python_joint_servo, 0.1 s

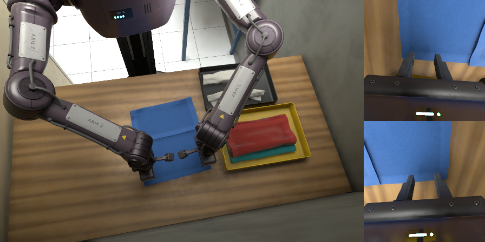R joints 91 14 -125 75 -56 9 66, 530 -95 60, 0 0 -100, 100 -5 0, 39. L joints 83 20 -111 70 -66 1 49, 542 119 59, 0 0 -100, -100 5 0, 39. Torso joints 803. Base. Camera 693 -45 1012, -30 13 -94, 30 95 3
right.servo_j([1.586, 0.249, -2.177, 1.307, -0.980, 0.157, 1.156])
right.gripper.move(0.039)
left.servo_j([1.449, 0.342, -1.937, 1.220, -1.146, 0.026, 0.851])
left.gripper.move(0.039)
torso.move(0.803)
base.move(0.000, 0.000, 0.000)

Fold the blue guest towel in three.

right.servo_j([1.542, 0.201, -2.194, 1.186, -0.961, 0.190, 1.109])
left.servo_j([1.418, 0.283, -1.952, 1.094, -1.119, 0.052, 0.799])
